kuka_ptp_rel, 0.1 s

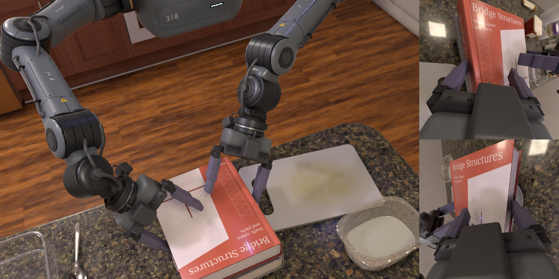R joints 108 37 -121 61 -37 47 127, 704 -240 153, 26 62 -74, 26 -79 -56, 94. L joints 103 9 -105 75 -38 -3 154, 669 -117 152, 51 -52 -69, -25 -85 45, 94. Torso joints 473. Base. Camera 1204 -263 889, -68 15 -72, 32 94 -11

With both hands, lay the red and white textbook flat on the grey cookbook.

R: PTP_REL {A1 -0.27, A2 0.03, A3 0.06, A4 -0.01, A5 0.11, A6 -0.12, A7 -0.09}
L: PTP_REL {A1 -0.30, A2 -0.01, A3 -0.04, A4 0.14, A5 0.15, A6 -0.31, A7 -0.09}
